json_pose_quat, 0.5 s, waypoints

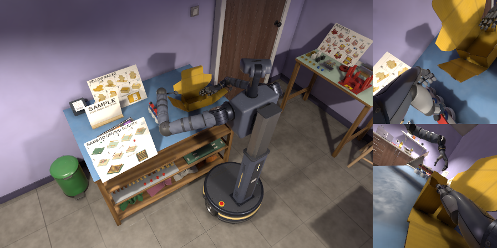R 567 -80 835, -4 52 -85, 15 85 51, 28, tips 51 105 75, 27 143 97, 4 154 102, -18 145 97, -40 125 83. L 579 338 982, 1 -1 -100, -90 43 -1, 65, tips 15 -8 124, 21 -87 126, 4 -88 125, -13 -88 122, -28 -88 109. Base. Camera -803 984 2397, 58 -35 -74, -52 -85 0
{"right": {"position": [0.567, -0.080, 0.835], "rotation": [0.038, -0.067, -0.960, -0.270], "gripper": 0.028, "thumb": [0.051, 0.105, 0.075], "index": [0.027, 0.143, 0.097], "middle": [0.004, 0.154, 0.102], "ring": [-0.018, 0.145, 0.097], "little": [-0.040, 0.125, 0.083]}, "left": {"position": [0.579, 0.338, 0.982], "rotation": [0.003, -0.534, 0.845, -0.007], "gripper": 0.065, "thumb": [0.015, -0.008, 0.124], "index": [0.021, -0.087, 0.126], "middle": [0.004, -0.088, 0.125], "ring": [-0.013, -0.088, 0.122], "little": [-0.028, -0.088, 0.109]}, "base": [0.000, 0.000, 0.000]}

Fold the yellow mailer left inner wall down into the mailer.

{"right": {"position": [0.563, -0.082, 0.818], "rotation": [0.064, -0.074, -0.961, -0.260], "gripper": 0.029, "thumb": [0.053, 0.104, 0.075], "index": [0.027, 0.144, 0.096], "middle": [0.005, 0.153, 0.102], "little": [-0.041, 0.117, 0.090]}, "left": {"position": [0.581, 0.332, 0.935], "rotation": [-0.001, -0.540, 0.842, 0.000], "gripper": 0.063, "index": [0.021, -0.086, 0.126], "middle": [0.004, -0.086, 0.125], "ring": [-0.013, -0.087, 0.122]}}
